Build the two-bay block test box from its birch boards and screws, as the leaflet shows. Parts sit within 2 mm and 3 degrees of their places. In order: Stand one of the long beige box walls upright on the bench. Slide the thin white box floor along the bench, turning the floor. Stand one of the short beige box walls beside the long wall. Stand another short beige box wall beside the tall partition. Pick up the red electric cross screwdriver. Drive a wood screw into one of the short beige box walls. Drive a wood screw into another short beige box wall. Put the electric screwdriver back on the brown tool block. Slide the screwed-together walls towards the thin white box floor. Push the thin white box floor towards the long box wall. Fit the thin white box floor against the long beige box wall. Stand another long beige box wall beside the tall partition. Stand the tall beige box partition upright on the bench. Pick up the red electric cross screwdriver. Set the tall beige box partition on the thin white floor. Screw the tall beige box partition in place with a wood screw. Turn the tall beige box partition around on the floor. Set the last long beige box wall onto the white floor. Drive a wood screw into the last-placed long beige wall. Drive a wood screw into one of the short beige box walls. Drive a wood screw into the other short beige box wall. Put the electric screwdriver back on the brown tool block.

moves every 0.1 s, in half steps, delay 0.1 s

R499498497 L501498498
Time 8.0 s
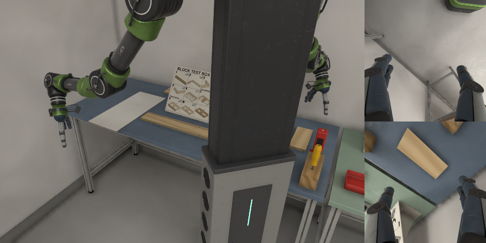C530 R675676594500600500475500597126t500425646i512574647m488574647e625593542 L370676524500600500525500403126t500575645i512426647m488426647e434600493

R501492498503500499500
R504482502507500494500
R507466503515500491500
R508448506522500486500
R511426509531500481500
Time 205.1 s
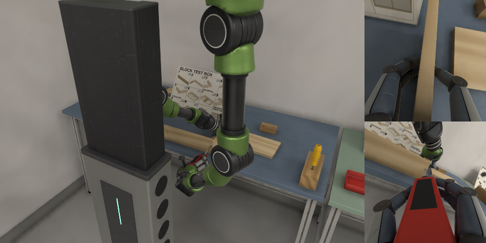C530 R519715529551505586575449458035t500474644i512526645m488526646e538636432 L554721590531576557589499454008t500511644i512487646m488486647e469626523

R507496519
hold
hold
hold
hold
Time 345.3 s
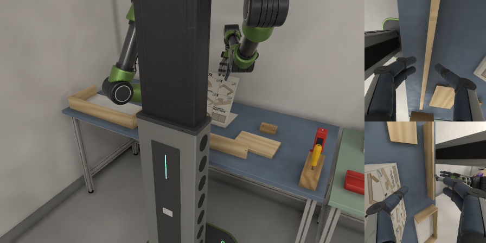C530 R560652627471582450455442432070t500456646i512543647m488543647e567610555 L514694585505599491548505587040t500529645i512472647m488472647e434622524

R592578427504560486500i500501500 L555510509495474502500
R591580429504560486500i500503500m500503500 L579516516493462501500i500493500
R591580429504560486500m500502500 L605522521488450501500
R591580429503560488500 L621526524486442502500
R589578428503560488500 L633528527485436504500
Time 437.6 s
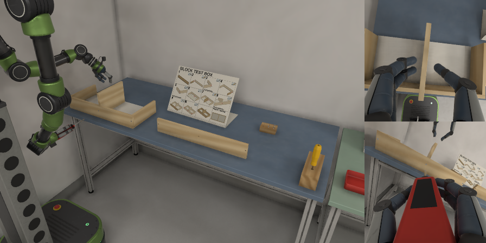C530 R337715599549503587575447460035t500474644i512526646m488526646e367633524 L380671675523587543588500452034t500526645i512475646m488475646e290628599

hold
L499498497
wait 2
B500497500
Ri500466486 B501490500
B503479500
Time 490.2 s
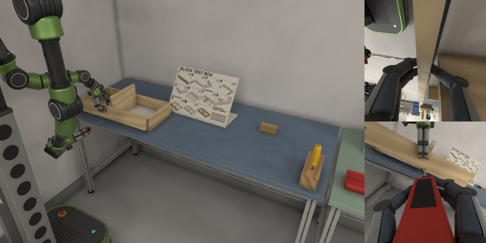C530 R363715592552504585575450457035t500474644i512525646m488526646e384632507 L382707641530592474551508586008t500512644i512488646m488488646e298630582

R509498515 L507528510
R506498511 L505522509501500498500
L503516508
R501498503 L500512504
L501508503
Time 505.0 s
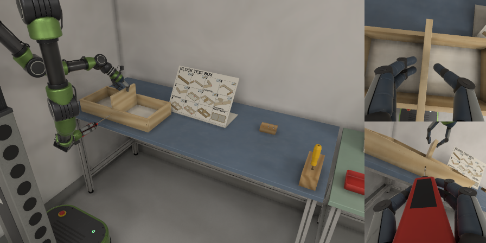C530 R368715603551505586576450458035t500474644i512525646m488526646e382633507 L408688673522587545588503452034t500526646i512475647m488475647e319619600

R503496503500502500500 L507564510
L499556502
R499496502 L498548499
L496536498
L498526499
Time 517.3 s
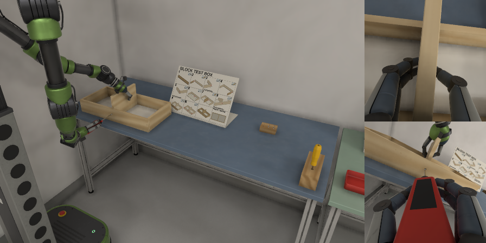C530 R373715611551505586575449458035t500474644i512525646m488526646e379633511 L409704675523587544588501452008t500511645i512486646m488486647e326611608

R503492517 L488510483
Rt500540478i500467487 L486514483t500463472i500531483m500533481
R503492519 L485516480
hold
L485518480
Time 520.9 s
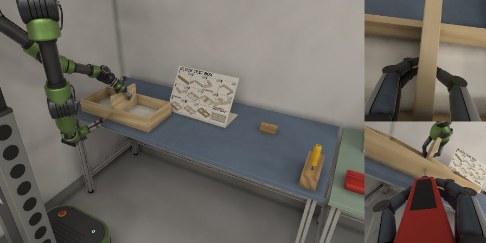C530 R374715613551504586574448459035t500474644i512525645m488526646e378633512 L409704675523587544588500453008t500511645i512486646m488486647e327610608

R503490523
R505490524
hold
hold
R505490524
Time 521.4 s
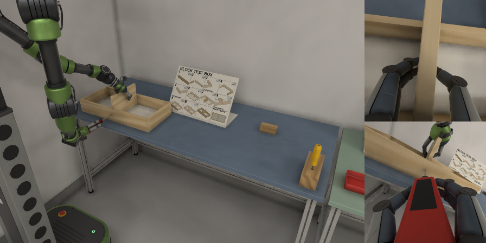C530 R374715613551504586575448459035t500474644i512525645m488526646e378633512 L409704675523587544588500453008t500511645i512486646m488486647e327611608

hold
R506490527
hold
hold
hold
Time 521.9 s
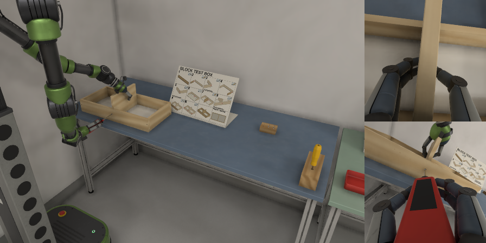C530 R374715613551504586575448459035t500474644i512525645m488526646e378633513 L409704675523587544588500453008t500511645i512486646m488486647e327610608

hold
R505490524
R505490524
R505490524
hold
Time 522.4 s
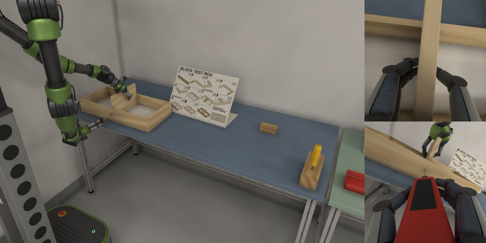C530 R375715614551504586575448459035t500474644i512525645m488526646e378633513 L409704675523587544588500453008t500511645i512486646m488486647e327611608

R505490524
hold
hold
R503490523
hold
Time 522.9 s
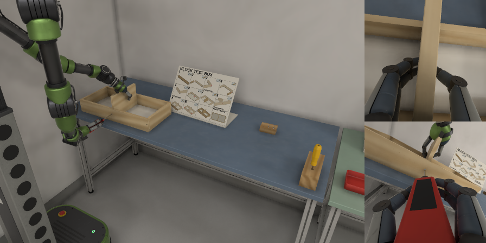C530 R375715614551504586575448459035t500474644i512525645m488526646e378633513 L409704675523587544588500453008t500511645i512486646m488486647e327611608

R502490521
L480520476
hold
R502490521
hold
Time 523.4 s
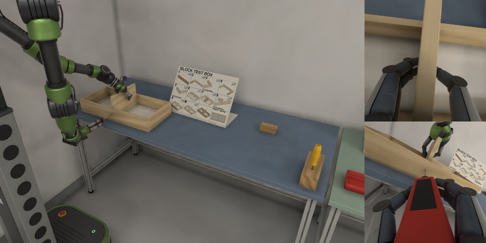C530 R375715614551504586574448459035t500474644i512525645m488526646e378633513 L409704675523587544588500453008t500511645i512486646m488486647e327611608

R501490522
hold
hold
R503490523
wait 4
R503488523
hold
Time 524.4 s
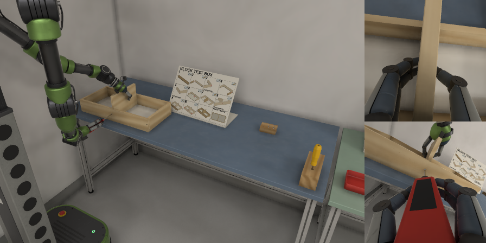C530 R375715614551504586574447459035t500474644i512525645m488526646e378633513 L409704675523587544588500453008t500511645i512486646m488486647e327611608

R501488522
L479520473
R501488522
hold
R503488523
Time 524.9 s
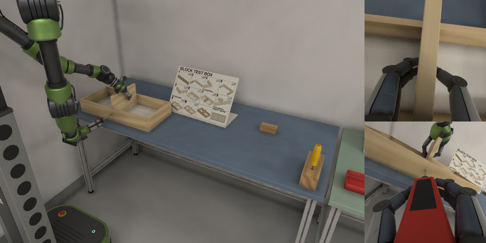C530 R375715614551504586574447459035t500474644i512525645m488526646e378633513 L409704675523587544588500453008t500511645i512486646m488486647e326611608

hold
hold
hold
R504488526
hold
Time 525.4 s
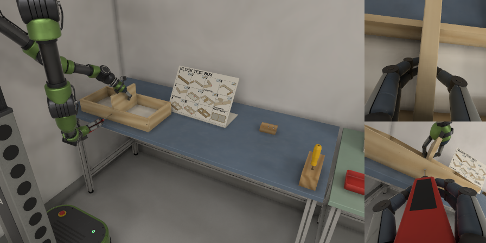C530 R375715614551505586574447459035t500474643i512525645m488526646e378633513 L409704675524587544588500453008t500511645i512486646m488486647e326611608

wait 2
R503488523 L482518477
R503490523 L483516479
R502490521 L484514482
R503492519502502505500 L486512483
R502492514 L489508486
R501494512503500503500 L492504490
R500496509501500503500 L493502492501500498500
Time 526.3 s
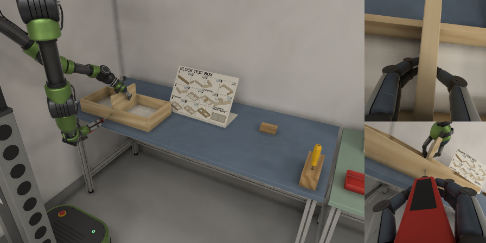C530 R375715614551504586574447459035t500474644i512525645m488526646e378633513 L409704675524587544588500452008t500511645i512486646m488486647e326611608

R501496507 L494500495
R498496504 L495498496
R498498499501502503500
R494498493
R491498485 Lt500470481i500524488m500526487
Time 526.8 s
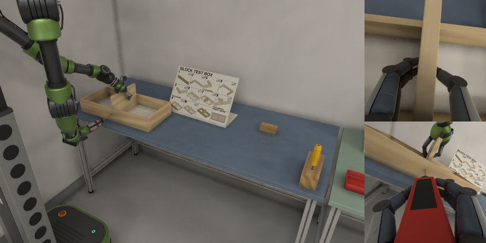C530 R375715614551504586574446459035t500474644i512526646m488526646e378633513 L409704675523587544588500453008t500511645i512486646m488486647e326611608

R486498474499500502500 Lt500489495i500509497m500510497
R481498465 Lt500501500i500499500m500499500
R476498461 Lt500502500i500498500m500498500
R476498461 Lt500502500i500497500m500497500
R479500464 Lt500503500i500496500m500496500
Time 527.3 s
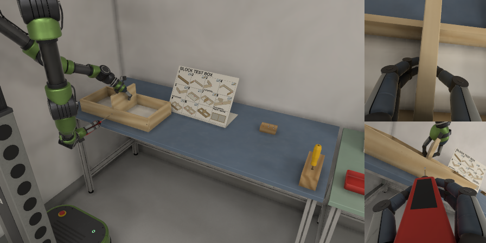C530 R371715607551504586574447459035t500474644i512526646m488526646e380633509 L409704675524587544588500453014t500515645i512484647m488483647e326612607

R482498472 Lt500512500i500490500m500491499
R489498482 Lt500511500i500493500
Li500495500
Lm500498500
hold
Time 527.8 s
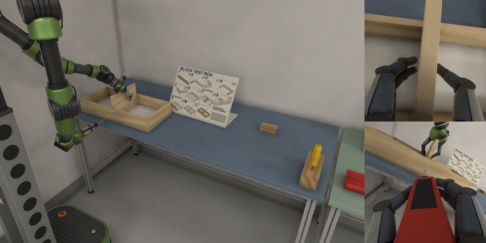C530 R369715603551504586574447459035t500474644i512526646m488526646e382633507 L409704675524587544588500452034t500526645i512475647m488475647e326612607

hold
R488498483 L494486493
R478498466 L492470488
R466498443 L487448481
R462498433 L485428476
R462498433 L481410469
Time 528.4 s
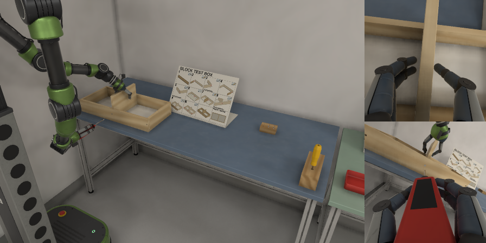C530 R364715596551504586574447459035t500474644i512526646m488526646e384632506 L407697673524587544588500452034t500526645i512475647m488475647e319619601

R468500444 L481400469
R481500465 L481394469
R490500482 L482398472
L485412476
L489430482
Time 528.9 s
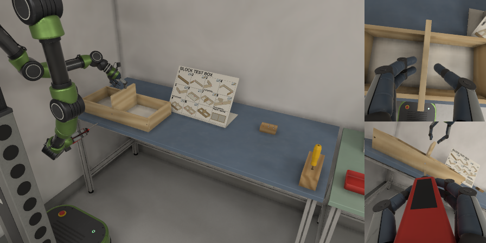C530 R360715588551504586574447459035t500474644i512526646m488526646e386632507 L404675666524586544588499452034t500526645i512475647m488475647e311625592

R498498499 L492458488
hold
L499494497
hold
hold
R513492501500510504500 L482496492
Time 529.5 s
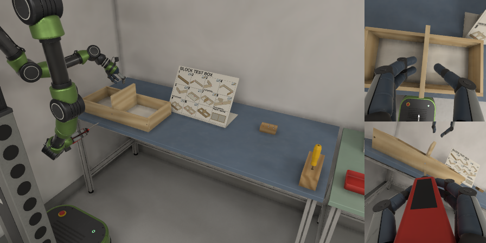C530 R360715588551504586574447459035t500474644i512526646m488526646e386632507 L403670665524586544588500452034t500526645i512475647m488475647e310625591

R529486504501522512500 L461494485
R551478510502536521500 L430492475
R569470513502548525500 L409490468
R585464516503560532500 L389488459
R597460518504566535500 L377488456
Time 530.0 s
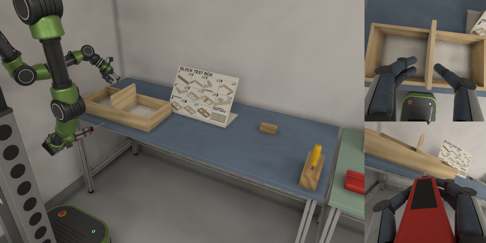C530 R370712590568511573569456442035t500474644i512526646m488526646e388632504 L391669661524586544588499452034t500526645i512475647m488475647e299630583

R604456518507570538500 L370488452
R607454520510572537500 L368488452
R610454519511572538500 L366486451
R612454520513572539500 L368486452
R612454520516570538500 L376488455
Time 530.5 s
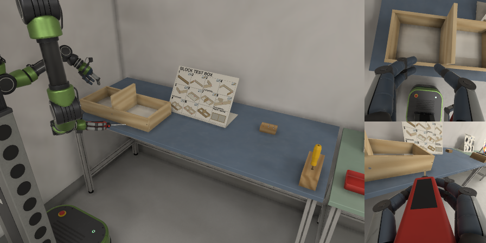C530 R394703594590531531539476411035t500474644i512526646m488526646e385632499 L363666651525586544588499452034t500526645i512475647m488475647e281633564

R614454520518570539500 L389490459
R615452521518570537500 L410492466
R617452522520570538500 L433492474
R619450523523570537500 L459496484
R622450522526570536500
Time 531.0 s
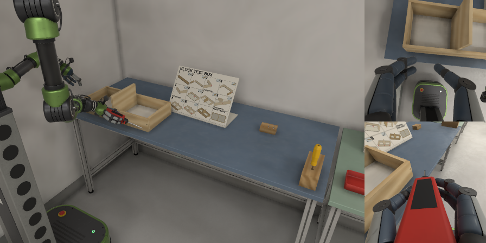C530 R419694597582556490492494400035t500474644i512526646m488526646e379633506 L343664643525586544588499452034t500526645i512475647m488475647e275631551

R624450521528568535500
R627450520529568533500 L498498499
R627448520532568532500
R628448518532568532500
R630448517534566531500
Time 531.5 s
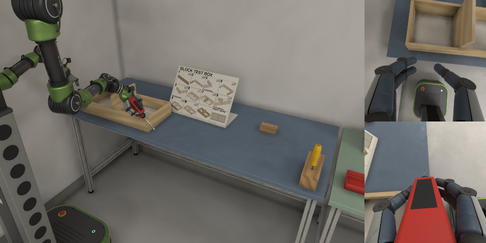C530 R445685602553579469444505417035t500474644i512526646m488526646e383632524 L341664643524586544588500452034t500526645i512475647m488475647e275631550

R632446518537566530500
R633446516540566527500
R633446516541564525500
R634448514542562523500
R632446513544562520500
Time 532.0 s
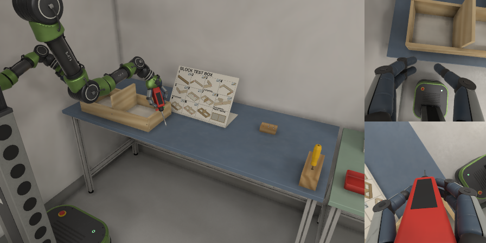C530 R473675606518595476410506456035t500474644i512526646m488526646e400625541 L341664643524586544588500452034t500526645i512475647m488475647e275631550

R625450510543558517500
R612454509540550514500
R591462508533540510500
R567470506525530507500
R539480502514518502500
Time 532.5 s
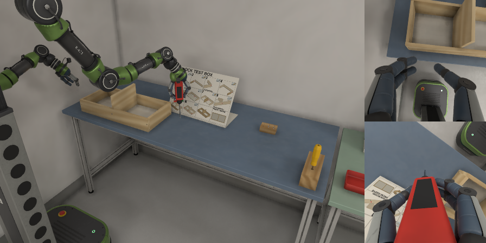C530 R498667609501600501400501495035t500474644i512526646m488526646e418616548 L342664643524586544588500452034t500526645i512475647m488475647e275631550

R515488500506508501500
hold
hold
hold
hold
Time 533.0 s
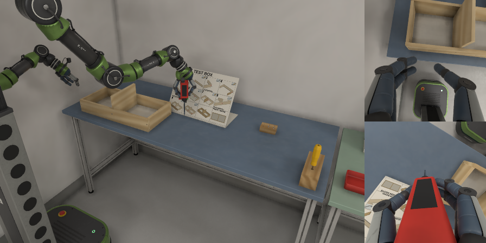C530 R501666610500600505400500500035t500474644i512526646m488526646e419615549 L341664643524586544588500452034t500526645i512475647m488475647e275631550

hold
hold
R496494500 L496500500
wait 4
B501498500
B504493500
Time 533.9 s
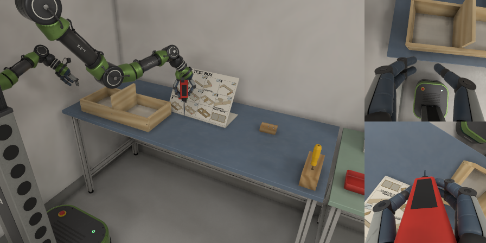C530 R501665610500600505400500500035t500474644i512526646m488526646e419615549 L341664643524586544588500452034t500526645i512475647m488475647e275631550

B508486500
B512478500
R507500499502500501500 B516470500
B520463500
B524457500
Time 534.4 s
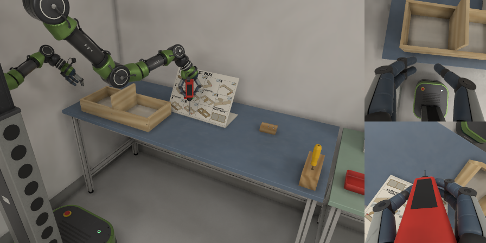C530 R513665610501600506400501500035t500474644i512526646m488526646e435615548 L353664643524586544588499452034t500526645i512475647m488475647e290631550

B527452500
R499498497 B529447499
Rt500540479i500466485 B530444499
B532441500
B533440500
